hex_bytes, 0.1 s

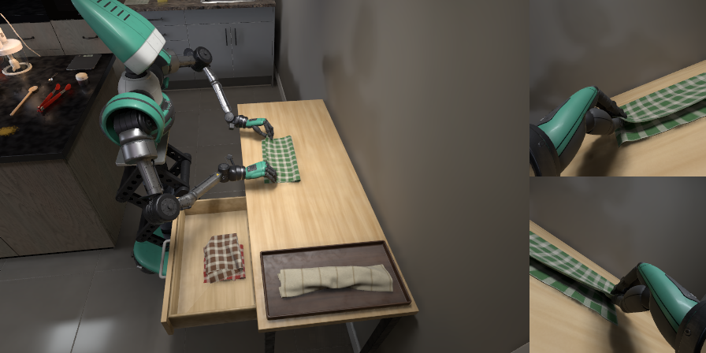R 39 975 990, 70 70 12, 70 -71 8, 0, tips 13 42 124, 20 51 126, 2 47 125, -13 47 121, -28 49 109. L 28 976 1269, 64 71 -31, -76 65 -8, 0, tips 15 -43 124, 25 -50 125, 5 -50 126, -12 -46 122, -28 -49 109. Base. Camera 1863, 0 70 71, 100 0 0

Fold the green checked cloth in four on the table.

7FE7F87F3800800800FFF800800800800800800800800800800800800800800800800800800800800800FFF800800800800800800800800800800800800800800800800800800
